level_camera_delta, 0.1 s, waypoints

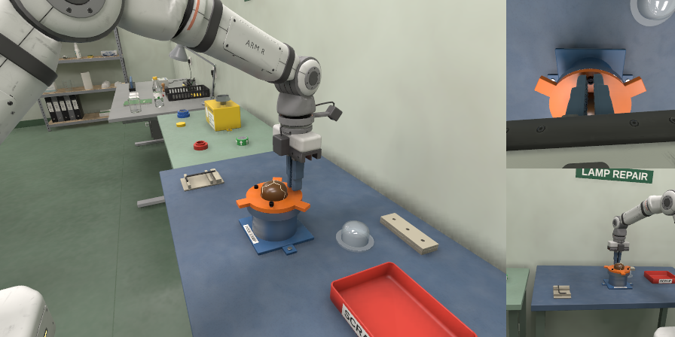R 77 308 575, -1 100 0, 44 0 -90, 8. Camera 419, -2 42 91, 100 4 0

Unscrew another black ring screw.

R500501500500502500510
